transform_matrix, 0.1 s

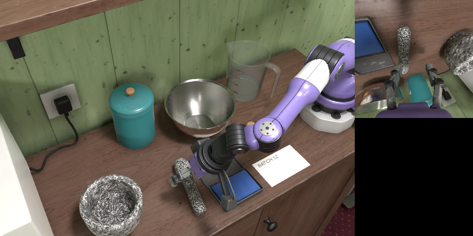R 480 20 71, 25 -39 -89, 96 1 27, 54. Camera 719 393 737, -34 -59 -73, -86 51 -1
matrix: 0.096 0.964 0.248 0.480 0.922 0.007 -0.386 0.020 -0.374 0.266 -0.888 0.071; gripper: 0.054

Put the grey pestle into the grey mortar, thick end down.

matrix: 0.109 0.964 0.244 0.478 0.925 -0.008 -0.381 0.024 -0.365 0.267 -0.892 0.071
